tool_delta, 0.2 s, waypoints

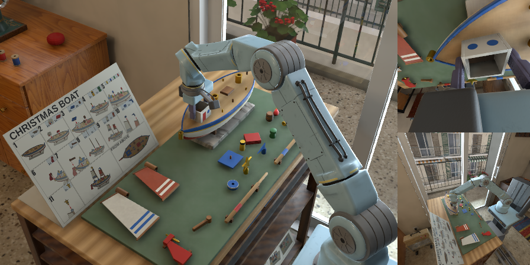R -19 909 1162, 1 100 0, 58 0 82, 63. Base. Camera 1054, 0 65 76, 100 0 0

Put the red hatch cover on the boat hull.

R500500476500501499500
